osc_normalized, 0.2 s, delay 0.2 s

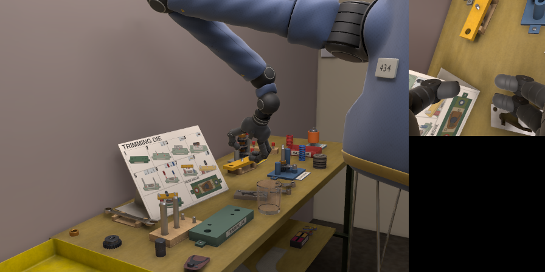R 106 -770 152, 3 -60 -80, -67 58 -46, 46, tips 0 -35 159, 15 34 160, -15 34 160. Base. Camera 872 623 573, -39 -90 -22, -92 40 -3

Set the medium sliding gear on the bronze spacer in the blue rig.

[0.321, 0.137, 0.034, 0.017, -0.057, 0.084, 0.39, 0.000, 0.000, 0.000, 0.000, 0.000, 0.000, 0.000, 0.000, 0.000, 0.000, 0.000, 0.000]
